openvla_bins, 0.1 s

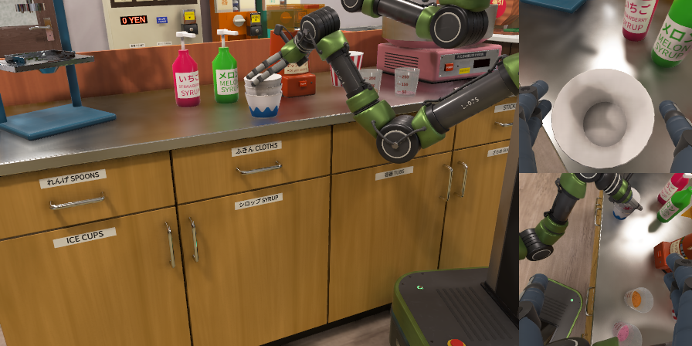R 399 -499 1243, -61 78 15, -49 -52 69, 126, tips 0 -75 146, 12 74 147, -12 74 147. L 11 -274 1293, -74 49 46, 37 -28 89, 123, tips 0 70 146, 12 -70 147, -12 -69 147. Camera 1184, -4 -93 -37

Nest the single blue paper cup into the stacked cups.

128 128 128 128 128 128 255 128 128 128 128 128 128 128 128 128 129 126 127 128 128 128 249 128 128 128 128 128 128 128 128 128
